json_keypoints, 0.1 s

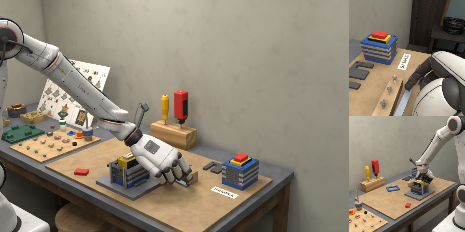R 585 -250 837, 50 -3 -86, -7 -100 -1, 45, tips 22 19 177, 22 109 178, 9 61 96, -14 57 86, -30 57 78. Base. Camera -415 -1049 1496, 73 59 -33, 62 -78 -2
{"arm": {"points": [524.9, -246.5, 940.8, 587.4, -217.7, 837.2, 582.8, -282.4, 836.8], "thumb": [22.0, 18.9, 177.0], "index": [22.2, 109.3, 178.4], "middle": [8.8, 60.9, 96.2], "ring": [-13.6, 57.2, 85.8], "little": [-29.5, 56.6, 77.6]}, "base": [0.0, 0.0, 0.000]}

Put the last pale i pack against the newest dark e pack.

{"arm": {"points": [524.7, -246.4, 940.1, 586.5, -224.9, 836.5, 582.9, -274.7, 836.0], "thumb": [22.8, 38.6, 174.9], "index": [23.5, 90.4, 175.3], "middle": [8.8, 61.0, 92.1], "ring": [-14.1, 58.3, 81.8], "little": [-29.6, 57.7, 74.5]}, "base": [0.1, 0.0, 0.000]}
